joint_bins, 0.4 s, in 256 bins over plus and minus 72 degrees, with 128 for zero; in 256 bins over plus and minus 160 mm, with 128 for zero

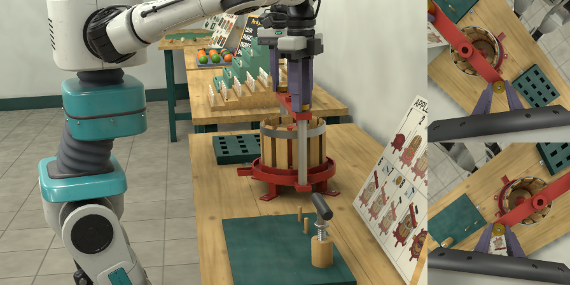R joints 114 46 -112 97 107 -84 104, 477 -243 247, -1 0 -100, 84 55 0, 33. L joints 97 4 -89 60 -85 94 -80, 539 4 247, 0 0 -100, -69 73 0, 33. Torso joints 379. Base. Camera -140 -1562 554, 28 93 -26, 95 -30 -5

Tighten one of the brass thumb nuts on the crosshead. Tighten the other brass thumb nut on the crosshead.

128 128 128 128 128 128 133 0 128 128 128 128 128 128 128 0 128 128 128 128
